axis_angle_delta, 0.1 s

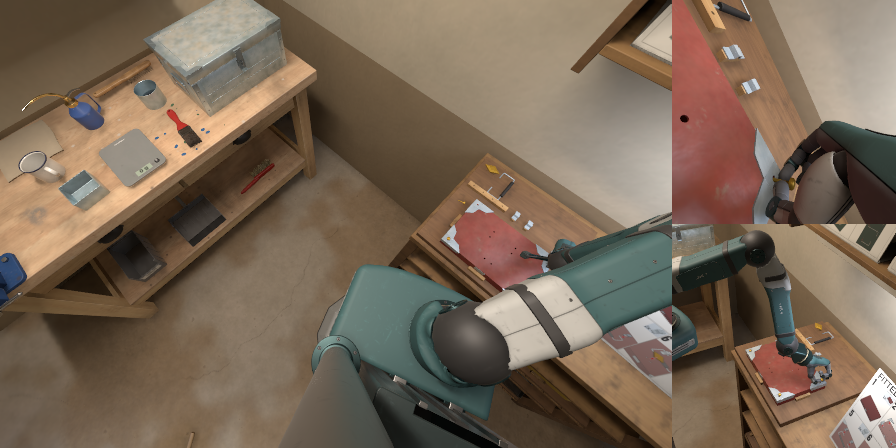R 461 -360 55, -7 -35 -93, 96 -29 4, 0, tips 18 37 106, 19 53 108, 6 43 68. Camera -9 196 907, 33 15 -93, 41 -91 0

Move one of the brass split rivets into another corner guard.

position: -0.2 0.1 -0.1; rotation: 0.59 -0.26 -0.76 7.9; gripper: 0.1; thumb: 0.0 0.1 -0.1; index: 0.0 -0.2 0.0; middle: 0.0 0.0 0.0
